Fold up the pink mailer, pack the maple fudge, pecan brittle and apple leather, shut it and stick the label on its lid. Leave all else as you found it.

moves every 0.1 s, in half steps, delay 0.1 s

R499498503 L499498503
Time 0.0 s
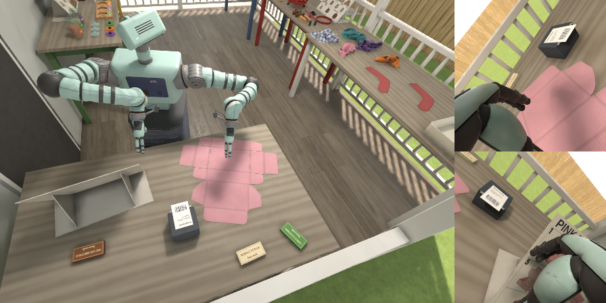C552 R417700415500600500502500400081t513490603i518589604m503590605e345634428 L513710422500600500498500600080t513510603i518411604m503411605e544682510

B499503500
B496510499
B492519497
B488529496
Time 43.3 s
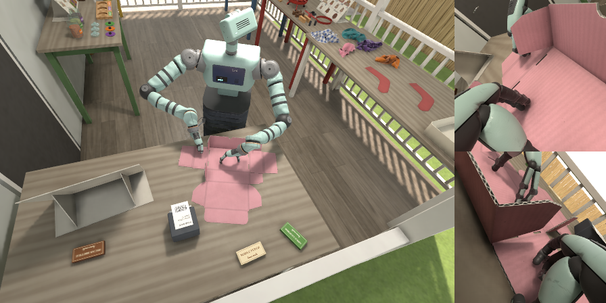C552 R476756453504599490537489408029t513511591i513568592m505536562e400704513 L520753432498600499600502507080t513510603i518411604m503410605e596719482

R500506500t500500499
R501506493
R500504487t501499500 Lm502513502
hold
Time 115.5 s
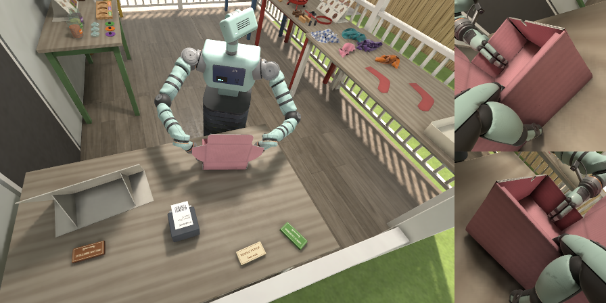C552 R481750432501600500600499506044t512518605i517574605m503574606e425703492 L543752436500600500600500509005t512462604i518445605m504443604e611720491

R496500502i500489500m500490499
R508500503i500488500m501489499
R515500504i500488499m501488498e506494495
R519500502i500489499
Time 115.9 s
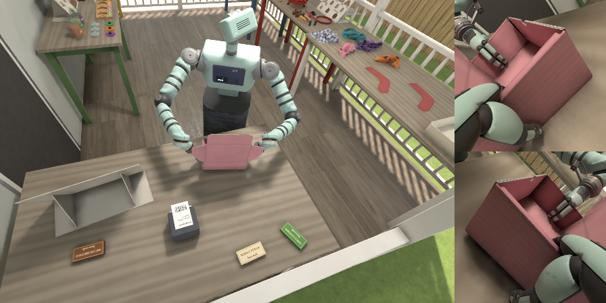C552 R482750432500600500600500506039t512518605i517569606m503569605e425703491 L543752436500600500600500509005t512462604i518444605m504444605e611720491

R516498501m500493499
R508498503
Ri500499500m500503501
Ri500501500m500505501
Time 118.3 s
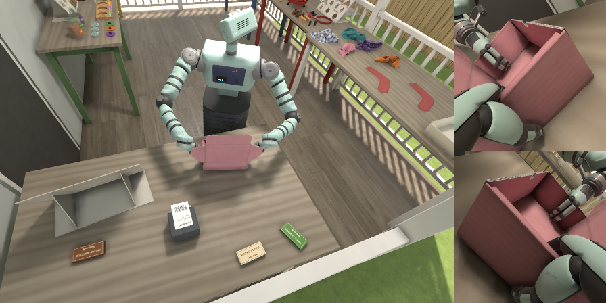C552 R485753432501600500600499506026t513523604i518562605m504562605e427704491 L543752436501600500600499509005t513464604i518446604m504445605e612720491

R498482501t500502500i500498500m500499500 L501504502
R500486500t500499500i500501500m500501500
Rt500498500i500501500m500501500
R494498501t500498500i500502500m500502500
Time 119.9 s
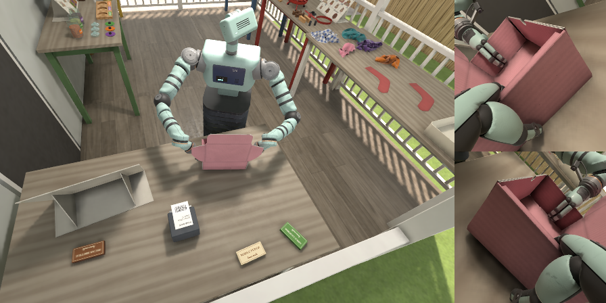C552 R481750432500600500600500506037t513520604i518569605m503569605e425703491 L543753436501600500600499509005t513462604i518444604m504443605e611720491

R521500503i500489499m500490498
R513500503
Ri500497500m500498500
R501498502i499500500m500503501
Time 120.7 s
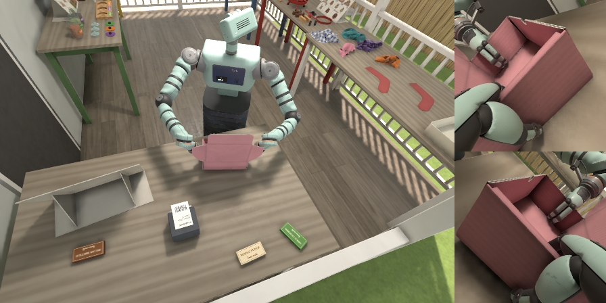C552 R484750432500600500600500506030t513520604i517561605m504563605e426703491 L543753436500600500600500510005t513462604i518445604m504444605e611720491

R501500502t500502500m500498500
R501506502t500504500i501500500m500495500
R503510501m500499500
Rm500501500
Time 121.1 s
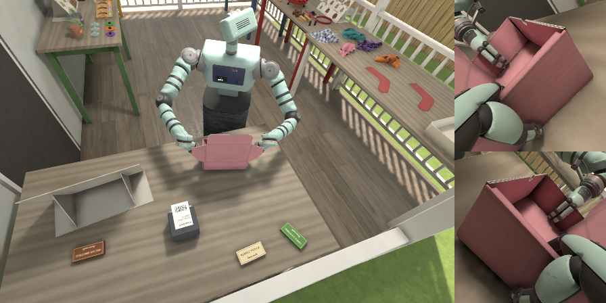C552 R485751432500600500600500506028t513522604i518563605m504562605e427703491 L543753436501600500600500510005t513463604i518446604m504444605e611720491

R501502502t500501500i500497500m500499500
R501504502t500505499i499495499m500497499
R501506502t501509498i499492499m500495499
R501510502i500494499
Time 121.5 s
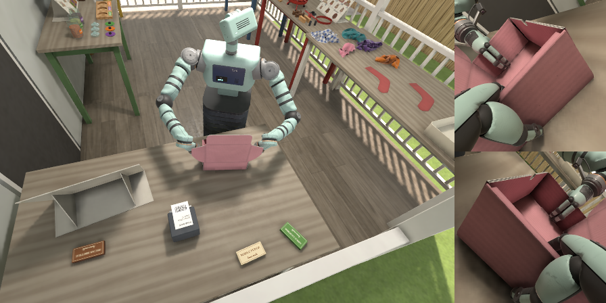C552 R485752432500600500600500506026t513522604i518561605m504562605e427704491 L543753436501600500600499510005t513463604i518446604m504445605e611720491

R501514502t501510497i500494499m500496499
R501516502 L503500501
R500518500t501510498 L503498501
R498518501t501510498
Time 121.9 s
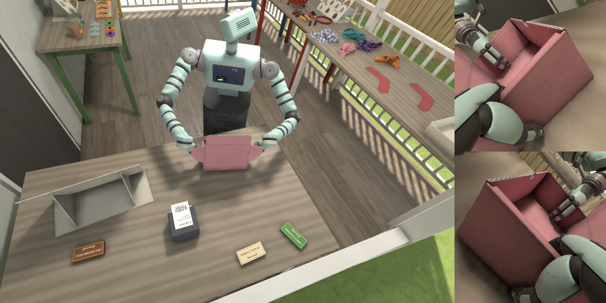C552 R485753432501600500600499506025t513522604i518560604m504560604e428705491 L543752436501600500600499510005t512463604i518446604m504445605e611720491

hold
R498508501
R499498503
R499498503
R501498502
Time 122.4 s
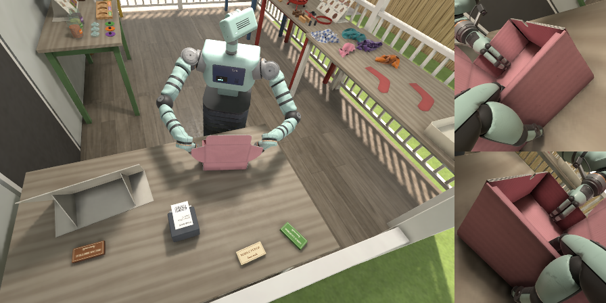C552 R485753432501600500600499506024t513523604i518560605m504560605e427704491 L543752436501600500600499510005t513464604i518446604m504445605e611720491

hold
hold
R492488502t500506498i500495499 L493502504t502487495i500506499m500502499
R487480502t500502500i500498500m500499500 L488504504t503478490i499512496m500505498
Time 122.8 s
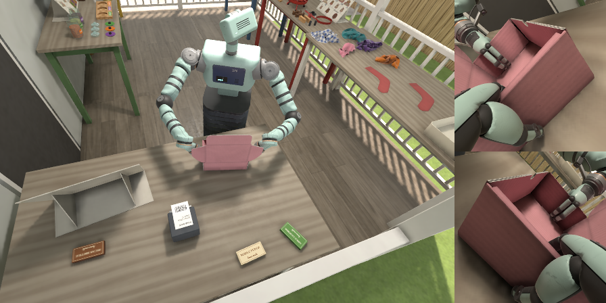C552 R485752432500600500600500506024t513524604i518560605m504561605e427704491 L543753436501600500600499510005t513464604i518446604m504445605e611720491

R490486503t500499500i500501500m500501500 L490504503t504473486i499516494m500507497
Rt500498500m500501500
R496498500t500498500i500502500m500502500 Lm500507497
R491498500t500497500i500502500m500503500 Li500516494
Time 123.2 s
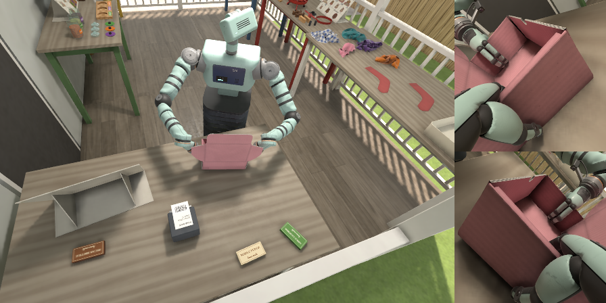C552 R483750432500600500600500506027t513522604i518562605m504562605e425703491 L542753437500600500600500510004t512462604i517446604m504445604e611720491

R487498500i500502500 L499502503t505474486
R487498500i500501500
R487496500
R487496502
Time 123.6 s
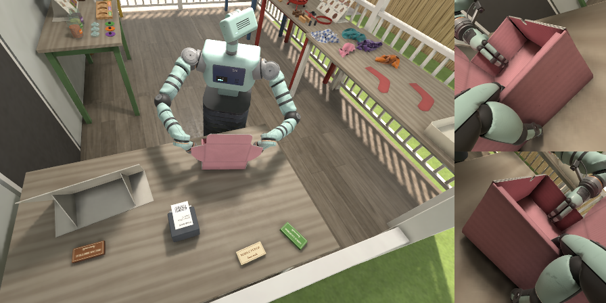C552 R481750432500600500600500506035t513520604i518568605m504568605e424703492 L542753437500600500600500510003t512462604i518446604m503445604e611720491

R487496500i499495499m500496499
R487496500m500494498
R487498500i499492499m500493498
Ri500491499m500491498
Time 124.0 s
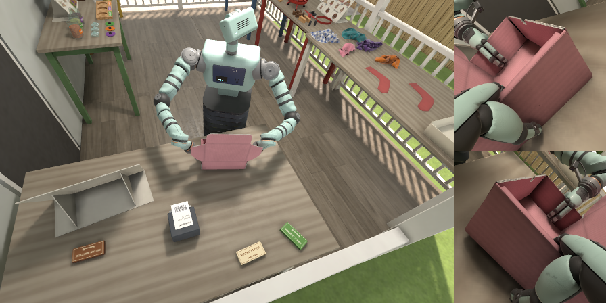C552 R479749432500600500600500506038t513519604i517570605m504570605e424702492 L541753437500600500600500510003t512461604i518445604m503444604e610721491

R491502500i500490499m500490498
R494504501i500489499m500489498
R503502501i500488499m500488498
R513500503i500488498m500488497
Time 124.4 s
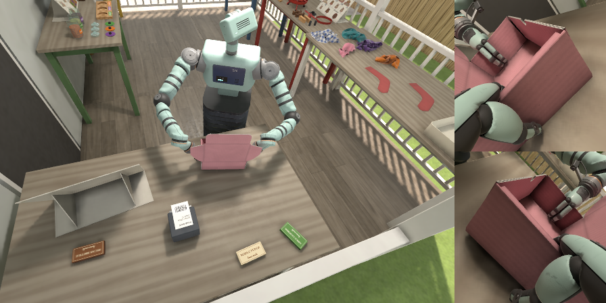C552 R479750432500600500600500506037t513519604i518568605m503569605e424703492 L541753437501600500600499510003t512461604i518445604m503444604e610720491

R515500504i500489498
R515500504m501492498
R510498502m501496499
R504498500i500498500
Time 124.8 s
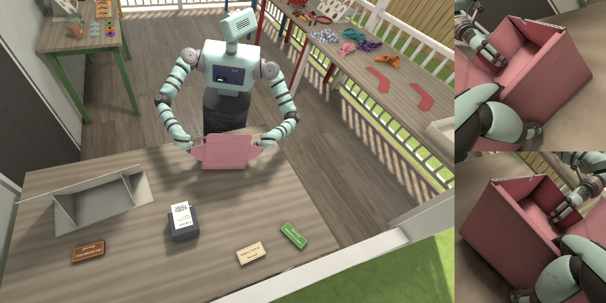C552 R482750432500600500600500506027t513519604i518559604m504559603e425703492 L541753437500600500600500510003t513461604i518445604m503444604e611720491

Ri500500501m500501500
Ri500502501m500502501
Rt500502500i500502501
R499502503t500504500i500503501m499503502
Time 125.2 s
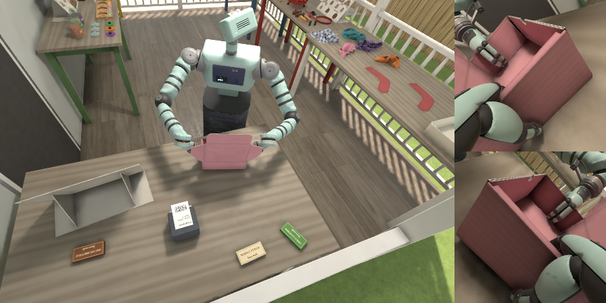C552 R483750432500600500600500506027t513519604i518559604m504559603e426703491 L541753437500600500600500510003t513461604i518445604m503444604e611720491

R499504503
R496502502501500497500t500504500
R496500500501500493500t500499500i500499500
R494498501501500488500t501510497i500492498m500496499
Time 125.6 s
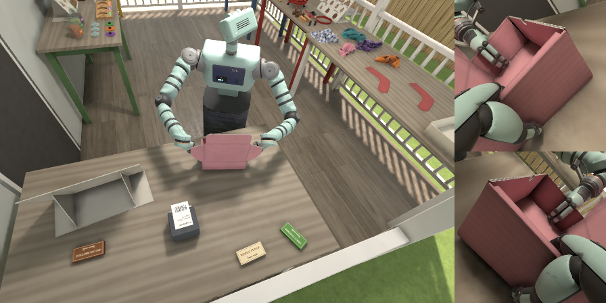C552 R482751432502600500600498506026t513523604i518562605m503562605e425704492 L541753437501600500600499510003t513461604i518446604m503444604e611720491

R494496501500500487500t502520493i499485496m500492498
R493494499500500487500t503526489i499480494m500490497
R491494500501500488500t502523491m500490497
R491492500501500488500t503524490
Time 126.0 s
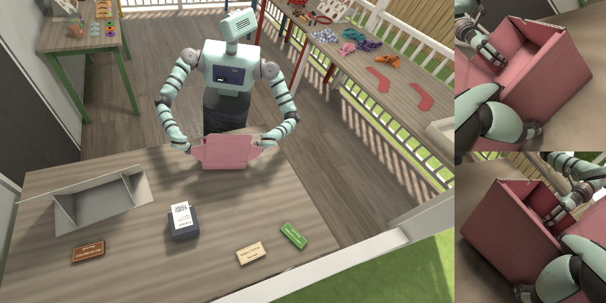C552 R482750432511599501599489506019t513527603i517558605m503559605e424706493 L541753437500600500600500510003t513461604i518445604m503444604e611720491

R491492500501500488500t503525490i500483495m501492498
Rt503526489i500483495m501492498 Lt504476487i499518493
Ri500482494m501491497
R496498502500500504500t503527488i499481494m500490497
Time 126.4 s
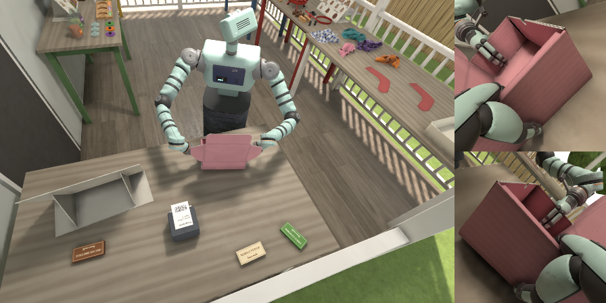C552 R481750432515599501599485506018t513527604i518558605m504558605e424706494 L541753437500600500600500510003t513461604i518445604m503444604e610720491

R499500503498500514500
R499500503498500519500
R501502502498500519500e501480488
R500502500499500512500
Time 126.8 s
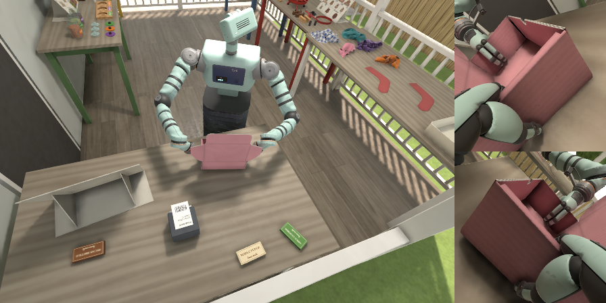C552 R481750432504600500600496506012t513530603i518555605m503555604e424703492 L541753437500600500600500510003t512461604i518446604m503444604e611720491

R500500500500500504500
Rt503525488i499485494m500494498
hold
Rt502523489i499487495m500496499 Lt503477488i499516494
